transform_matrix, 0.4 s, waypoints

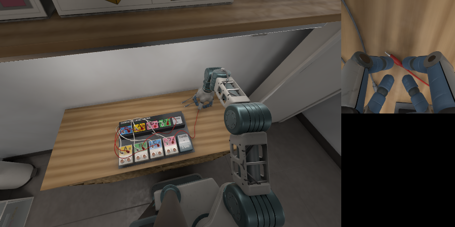R 247 615 50, 0 -1 -100, -61 -79 1, 28, tips 0 -23 158, 23 0 157, 0 24 157, -24 0 158. Base. Head 78 60. Camera -46 229 696, 10 49 -87, 98 -21 0
matrix: 0.794 -0.608 -0.003 0.247 -0.608 -0.794 -0.009 0.615 0.003 0.009 -1.000 0.050; gripper: 0.028; thumb: 0.000 -0.023 0.158; index: 0.023 0.000 0.157; middle: 0.000 0.024 0.157; ring: -0.024 0.000 0.158
base: 0.000 0.000 0.000
head: 1.363 1.048

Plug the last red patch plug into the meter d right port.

matrix: 0.792 -0.611 -0.001 0.247 -0.611 -0.792 -0.003 0.615 0.001 0.003 -1.000 0.048; gripper: 0.031; thumb: 0.000 -0.028 0.158; index: 0.022 0.000 0.157; middle: 0.000 0.029 0.157; ring: -0.021 0.000 0.158
